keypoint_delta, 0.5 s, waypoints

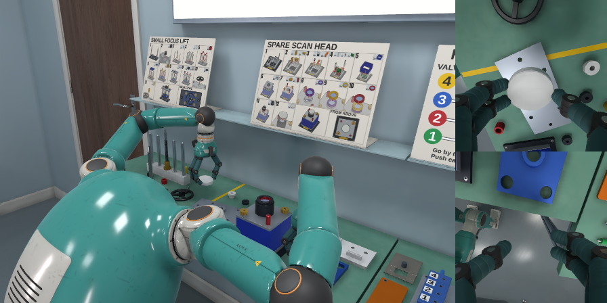R 195 528 684, 0 100 0, 90 0 -43, 48, tips 0 -33 145, 12 32 147, -12 32 146. L -78 525 1162, 0 100 -1, 82 0 57, 50, tips 0 34 145, 12 -34 146, -12 -32 146. Base. Camera 651, 0 34 94, 100 0 0

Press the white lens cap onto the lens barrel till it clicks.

R500500500504500498496500502t500500500m500500500 L607442369485500500531501493t500487497i500512498m500511498 B500500500
